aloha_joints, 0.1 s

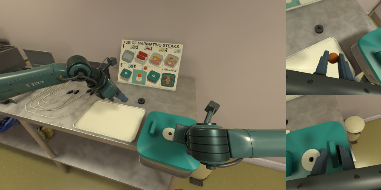R joints 81 28 -93 132 -140 100 105, 409 -65 952, 64 -2 -76, -6 -100 -2, 30. L joints 79 65 -79 114 -98 56 8, 504 205 986, 45 -41 -79, -67 -74 1, 22. Torso joints 387. Base. Head 14 38. Camera 113 21 1327, 77 19 -61, 25 -97 0
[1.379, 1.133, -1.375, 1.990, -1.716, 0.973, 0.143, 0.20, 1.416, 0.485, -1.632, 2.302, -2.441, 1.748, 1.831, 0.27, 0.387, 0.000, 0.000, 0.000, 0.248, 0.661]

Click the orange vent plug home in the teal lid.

[1.379, 1.133, -1.375, 1.991, -1.716, 0.974, 0.143, 0.15, 1.438, 0.484, -1.597, 2.310, -2.399, 1.768, 1.821, 0.27, 0.387, 0.000, 0.000, 0.000, 0.247, 0.661]
